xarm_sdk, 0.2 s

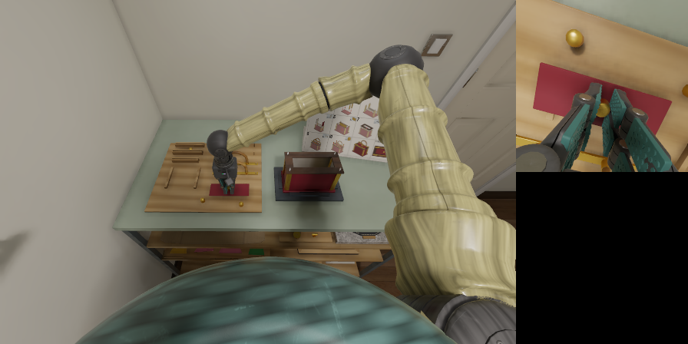R 619 17 43, 0 0 -100, 17 99 0, 14. Base. Head -10 51. Camera 125 -14 728, 62 -11 -78, -17 -99 0
arm.set_servo_cartesian([618.7, 16.8, 42.9, -179.9, 0.1, 170.2])
arm.set_gripper_position(104)
base.move(0.0, 0.0, 0.0)
head.move(-9.9, 50.9)

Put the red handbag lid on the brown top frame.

arm.set_servo_cartesian([618.9, 16.6, 67.7, -180.0, 0.2, 170.2])
arm.set_gripper_position(2)
base.move(0.1, 0.0, 0.0)
